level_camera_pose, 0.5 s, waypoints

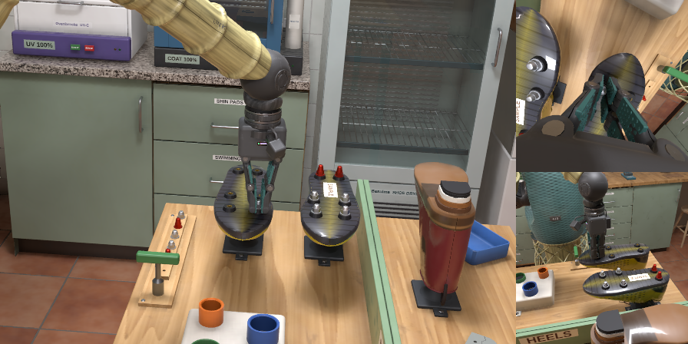R 30 587 1224, 0 100 0, -100 0 -4, 8. Camera 763, 2 40 92, 100 -5 0
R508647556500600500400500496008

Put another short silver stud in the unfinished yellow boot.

R508647556500600500400500500023
